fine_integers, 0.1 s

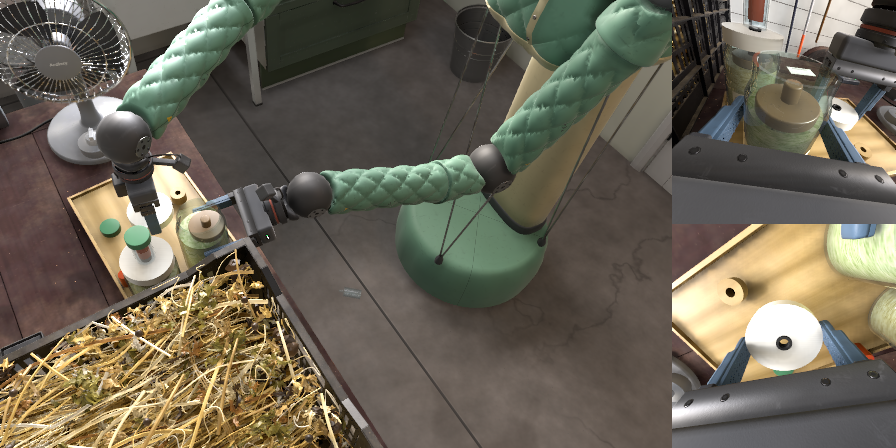R 1031 29 850, 0 0 -100, 8 100 0, 87. L 952 148 883, 98 -10 -17, -11 -99 -1, 91. Base. Camera 1039 751 1771, -30 -48 -82, -90 44 6
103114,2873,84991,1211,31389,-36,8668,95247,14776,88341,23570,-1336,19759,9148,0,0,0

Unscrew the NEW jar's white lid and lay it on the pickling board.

103006,2723,81852,1073,31408,-41,7376,95243,14775,88351,23599,-1357,19739,7792,3,1,3
